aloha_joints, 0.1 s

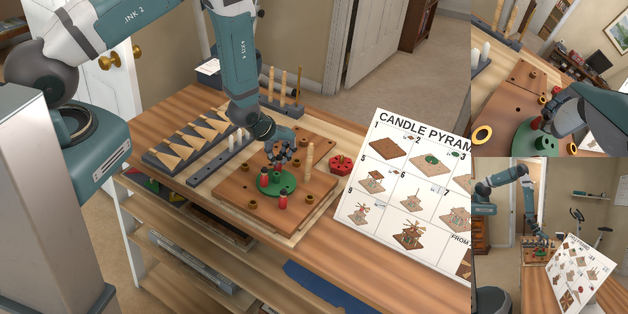R joints 38 58 115 -31 1, 472 -298 91, 3 -1 -100, 78 -63 3, 8, tips 15 34 124, 24 58 126, 6 56 125. Torso joints 810. Base. Camera -418 -545 843, 72 30 -63, 38 -92 -1
[0.658, 1.008, 2.008, -0.548, 0.024, 0.09, 0.015, 0.034, 0.124, 0.024, 0.058, 0.126, 0.006, 0.056, 0.125, 0.810, 0.000, 0.000, 0.000]

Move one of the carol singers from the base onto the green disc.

[0.658, 1.008, 2.008, -0.548, 0.024, 0.00, 0.015, 0.035, 0.124, 0.024, 0.057, 0.125, 0.006, 0.056, 0.124, 0.810, 0.000, 0.000, 0.000]
